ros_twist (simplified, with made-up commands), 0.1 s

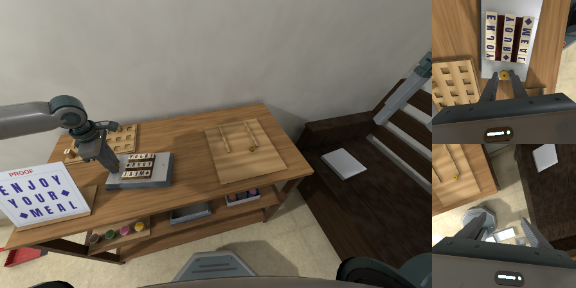R 389 -471 333, 0 0 -100, -29 -96 0, 100. L 500 363 57, 0 0 -100, -97 -24 0, 34. Base. Camera 131 -6 588, 65 -4 -76, -6 -100 0

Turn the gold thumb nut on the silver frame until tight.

right_twist: {linear: {x: 0.000, y: 0.000, z: 0.000}, angular: {x: 0.00, y: 0.00, z: 0.00}}
right_gripper: {position: 0.100}
left_twist: {linear: {x: 0.000, y: 0.000, z: 0.000}, angular: {x: 0.00, y: 0.00, z: 0.00}}
left_gripper: {position: 0.022}
cmd_vel: {linear: {x: 0.000, y: 0.000}, angular: {z: 0.00}}
